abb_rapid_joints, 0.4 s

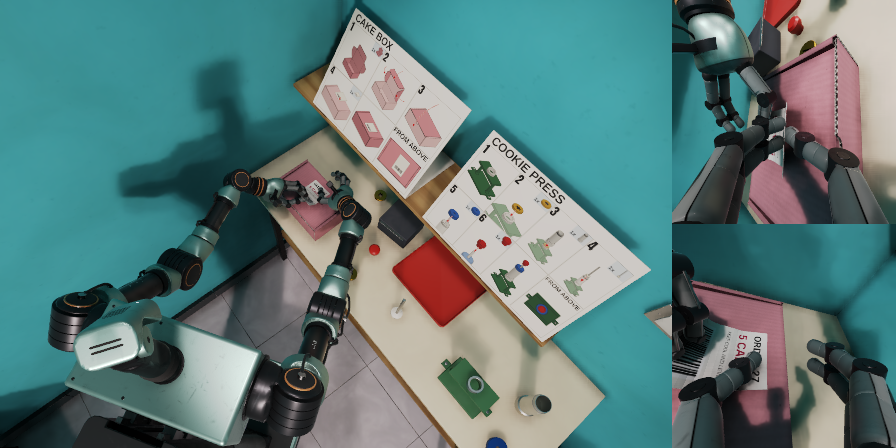R joints 41 -3 47 46 -49 5, 763 -71 926, 62 58 -53, 78 -51 35, 49, tips 0 -33 145, 12 33 147, -12 33 147. L joints 38 -7 53 46 -68 -49, 686 -8 927, 34 -76 -56, -56 31 -76, 0, tips 0 8 144, 12 -6 146, -12 -6 146. Torso joints 765. Base. Camera 45 -314 2238, 40 12 -91, 32 -95 2
T_ROB_R: MoveAbsJ [40.9,-3.1,47.2,45.7,-48.9,4.6], vmax, fine, tool0;
T_ROB_R: g_MoveTo 49.5;
T_ROB_R: Set_thumb [0.0,-33.4,145.3];
T_ROB_R: Set_index [11.5,32.9,146.6];
T_ROB_R: Set_middle [-11.5,33.4,146.9];
T_ROB_L: MoveAbsJ [38.1,-7.3,53.1,46.4,-67.6,-49.4], vmax, fine, tool0;
T_ROB_L: g_MoveTo 0.0;
T_ROB_L: Set_thumb [0.0,7.6,144.3];
T_ROB_L: Set_index [11.5,-5.9,146.2];
T_ROB_L: Set_middle [-11.5,-5.7,145.6];
Set_torso [764.5];
Set_base [0.0,0.0,0.0];

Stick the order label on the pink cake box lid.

T_ROB_R: MoveAbsJ [40.9,-3.1,46.7,45.6,-48.4,4.2], vmax, fine, tool0;
T_ROB_R: g_MoveTo 51.4;
T_ROB_R: Set_thumb [0.0,-35.5,145.3];
T_ROB_R: Set_middle [-11.5,33.3,146.9];
T_ROB_L: MoveAbsJ [38.3,-7.4,53.0,46.3,-67.7,-49.2], vmax, fine, tool0;
T_ROB_L: Set_thumb [0.0,9.1,144.4];
T_ROB_L: Set_index [11.5,-6.4,146.3];
T_ROB_L: Set_middle [-11.5,-6.2,145.6];
Set_base [0.1,0.0,0.0];
